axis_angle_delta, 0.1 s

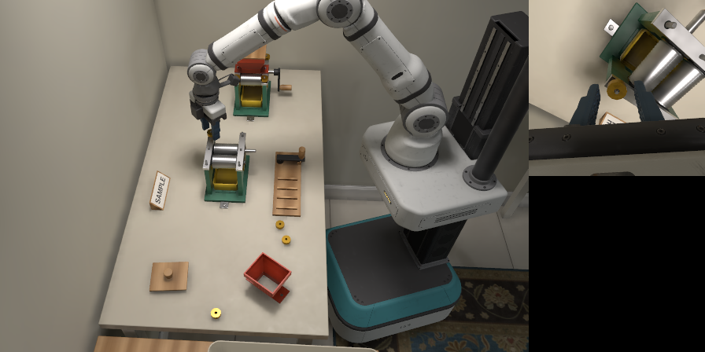R 604 -191 147, 0 1 -100, -39 92 1, 42. Base. Camera 711 799 1142, -16 -61 -77, -96 26 -1

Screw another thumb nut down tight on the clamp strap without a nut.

position: -0.4 0.8 2.1; rotation: -0.08 0.01 1.00 5.0
base: 0.0 0.0 0.0
